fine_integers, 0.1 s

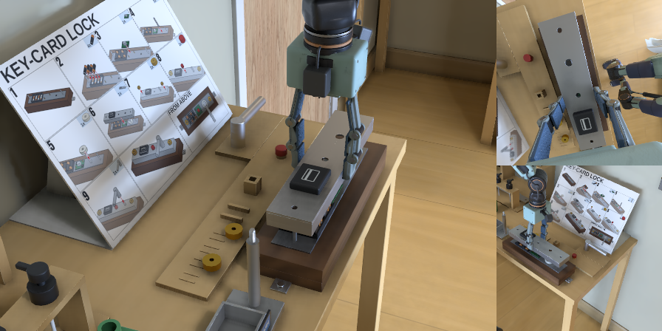R 369 -244 107, 0 0 -100, -98 21 0, 65. Base. Camera 282 591 668, 19 -80 -56, -98 -21 -3
36919,-24441,10737,19777,-24379,-10,6482,0,0,0

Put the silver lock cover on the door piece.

36936,-24428,10758,19782,-24384,-4,5675,0,-3,0
